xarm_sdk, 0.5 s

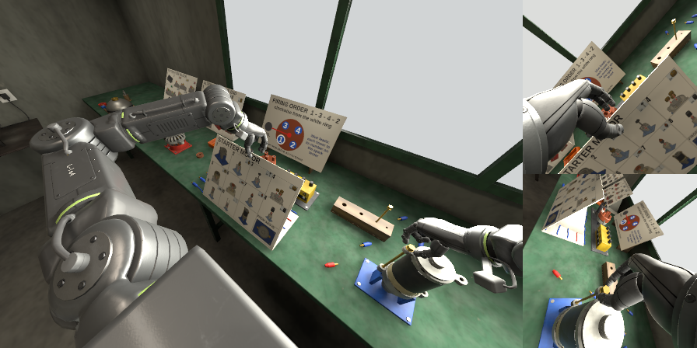R 480 -115 249, 0 0 -100, 53 85 0, 8, tips 14 25 104, 12 55 105, 5 37 61, -8 33 55, -18 33 49. L 454 357 317, 0 0 -100, -98 17 0, 33, tips 12 -16 105, 20 -62 105, 5 -63 106, -8 -34 55, -18 -33 50. Base. Camera 116 53 666, 55 45 -70, 64 -77 0
right.set_servo_cartesian([479.7, -114.7, 248.5, -179.9, 0.3, 147.7])
right.set_gripper_position(88)
right.move_thumb(13.7, 24.9, 104.1)
right.move_index(12.5, 55.1, 105.5)
right.move_middle(5.3, 36.7, 61.3)
right.move_ring(-8.3, 33.4, 54.6)
right.move_little(-18.1, 32.5, 49.3)
left.set_servo_cartesian([453.8, 356.9, 316.9, 179.9, -0.2, -100.1])
left.set_gripper_position(352)
left.move_thumb(12.4, -16.3, 104.7)
left.move_index(19.7, -61.9, 105.2)
left.move_middle(4.9, -62.7, 105.6)
left.move_ring(-8.1, -33.8, 55.1)
left.move_little(-18.2, -33.0, 50.3)
base.move(0.0, 0.0, 0.0)

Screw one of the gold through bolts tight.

right.set_servo_cartesian([479.3, -115.1, 247.6, -179.8, 0.1, 146.6])
right.set_gripper_position(11)
right.move_thumb(12.8, 29.9, 104.6)
right.move_index(13.6, 47.9, 105.5)
right.move_middle(5.2, 36.8, 61.9)
right.move_ring(-8.3, 33.3, 55.1)
right.move_little(-18.1, 32.5, 50.3)
left.set_servo_cartesian([453.9, 357.0, 317.0, 179.9, -0.2, -100.1])
left.set_gripper_position(358)
left.move_thumb(12.3, -16.3, 104.7)
left.move_index(19.6, -61.8, 105.2)
left.move_ring(-8.1, -33.5, 54.6)
left.move_little(-18.0, -33.0, 50.4)
base.move(-0.1, 0.0, 0.0)
